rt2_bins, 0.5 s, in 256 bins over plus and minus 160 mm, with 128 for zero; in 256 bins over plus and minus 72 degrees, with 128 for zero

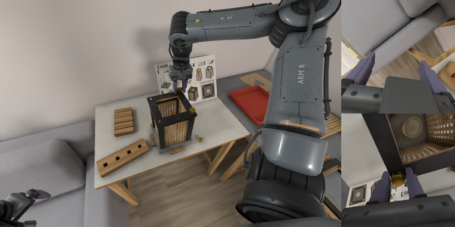R 396 -555 266, 0 0 -100, 78 62 0, 33. L 638 95 127, 25 -7 -96, 0 -100 7, 94. Base. Head -63 48. Camera 196 -70 683, 30 -59 -75, -89 -46 0

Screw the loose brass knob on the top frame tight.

0 128 128 127 128 128 227 164 128 128 128 128 128 128 0 128 128 128 128 128
